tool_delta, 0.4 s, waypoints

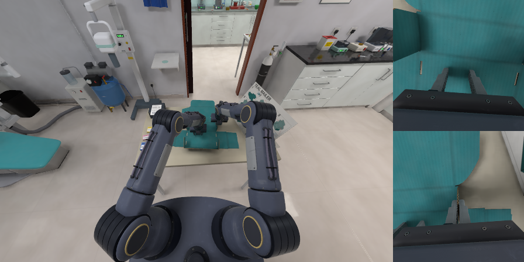R 153 722 642, 1 94 33, 100 0 -2, 3. L 11 774 587, 0 97 25, 100 0 -1, 44. Base. Head 0 52. Camera 791, 0 78 62, 100 0 0

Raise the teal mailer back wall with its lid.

R448498490501492498499 L500499509500501500501 B500500500 E500500
